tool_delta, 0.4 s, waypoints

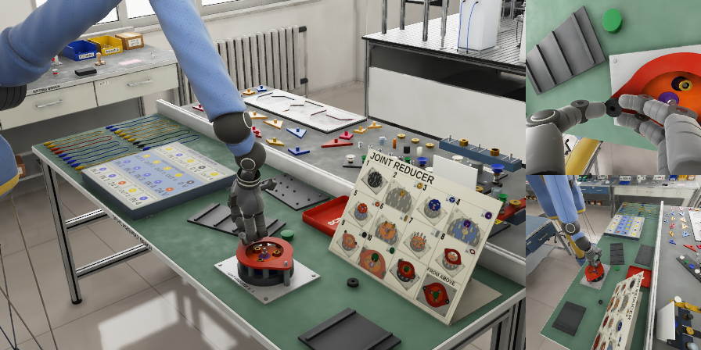R -95 820 1440, -13 96 26, 46 29 -84, 16, tips 0 -22 158, 15 17 159, -15 16 160. Base. Camera 905, -2 41 91, 100 6 0

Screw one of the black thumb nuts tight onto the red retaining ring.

R500499499500500500485t500508497i500498500m500497500 B500500500
